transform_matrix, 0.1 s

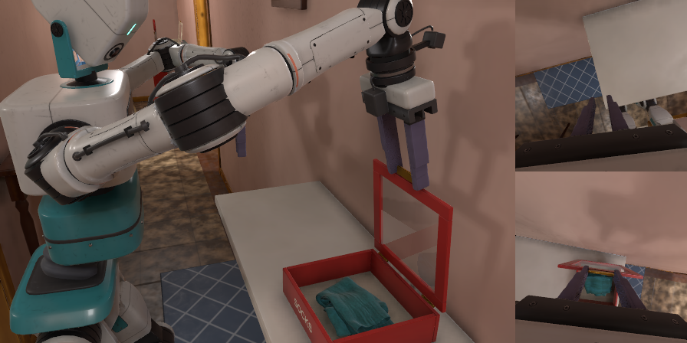R 589 -341 275, 25 1 -97, 6 -100 0, 60. L 419 236 132, 0 0 -100, -9 -100 0, 28. Base. Camera 205 -922 566, 20 90 -39, 97 -23 -4
right matrix: 0.965 0.057 0.255 0.589 0.055 -0.998 0.015 -0.341 0.255 0.000 -0.967 0.275; gripper: 0.060
left matrix: 0.996 -0.085 -0.002 0.419 -0.085 -0.996 0.000 0.236 -0.002 0.000 -1.000 0.132; gripper: 0.028
base: 0.000 0.000 0.000

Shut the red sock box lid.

right matrix: 0.973 0.057 0.224 0.553 0.056 -0.998 0.012 -0.342 0.225 0.001 -0.974 0.270; gripper: 0.055
left matrix: 0.996 -0.085 -0.002 0.419 -0.086 -0.996 -0.001 0.236 -0.002 0.001 -1.000 0.132
